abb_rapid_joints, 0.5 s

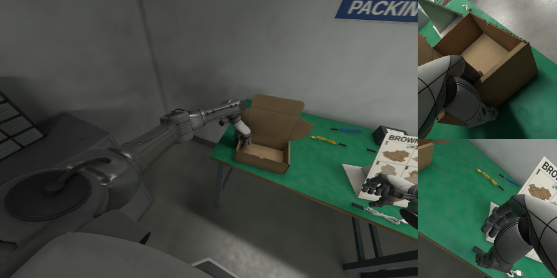R joints 19 61 -27 119 38 -71 45, 605 -376 937, 0 0 -100, 100 3 0, 36, tips 14 24 134, 25 77 135, 6 77 135, -12 77 131. L joints 62 27 -53 47 97 -71 -72, 745 148 830, 0 5 -100, 4 100 5, 17, tips 16 -34 135, 25 -67 136, 6 -67 136, -12 -68 132. Torso joints 770. Base. Head 27 45. Camera 129 35 1471, 63 32 -71, 45 -89 0
T_ROB_R: MoveAbsJ [19.3,60.7,-26.5,118.9,38.3,-70.5,44.9], vmax, fine, tool0;
T_ROB_R: g_MoveTo 36.5;
T_ROB_R: Set_thumb [14.2,24.1,133.8];
T_ROB_R: Set_index [25.1,76.6,135.1];
T_ROB_R: Set_middle [6.3,76.9,135.2];
T_ROB_R: Set_ring [-11.5,77.4,131.5];
T_ROB_L: MoveAbsJ [62.2,26.8,-53.4,47.5,96.7,-70.8,-72.0], vmax, fine, tool0;
T_ROB_L: g_MoveTo 17.2;
T_ROB_L: Set_thumb [15.7,-33.7,134.7];
T_ROB_L: Set_index [24.5,-67.1,135.6];
T_ROB_L: Set_middle [6.3,-67.1,135.6];
T_ROB_L: Set_ring [-11.8,-67.9,131.5];
Set_torso [769.7];
Set_base [0.0,0.0,0.0];
Set_head [26.9,44.7];

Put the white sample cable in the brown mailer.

T_ROB_R: MoveAbsJ [16.6,66.8,-22.9,105.2,49.1,-57.5,31.5], vmax, fine, tool0;
T_ROB_R: g_MoveTo 36.0;
T_ROB_R: Set_thumb [14.5,23.9,133.8];
T_ROB_R: Set_index [25.1,76.0,135.0];
T_ROB_L: MoveAbsJ [62.2,26.7,-53.4,47.2,96.7,-70.8,-72.2], vmax, fine, tool0;
T_ROB_L: Set_thumb [15.6,-34.1,134.6];
T_ROB_L: Set_index [24.5,-66.9,135.5];
T_ROB_L: Set_middle [6.5,-67.1,135.8];
T_ROB_L: Set_ring [-11.8,-68.0,131.6];
